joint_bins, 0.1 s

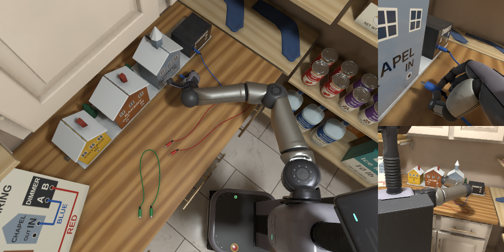R joints 73 82 97 90 36 91 -32, 456 -572 33, 43 -38 -82, -57 -82 8, 2, tips 15 28 91, 15 47 92, 6 38 53, -8 36 47. Torso joints 770. Base. Camera 434 -30 989, -2 -32 -95, -100 -8 5

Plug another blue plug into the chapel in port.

128 128 128 128 128 127 128 0 128 128 128 129 127 127 128 128 128 128 128 128 128 128 128 128
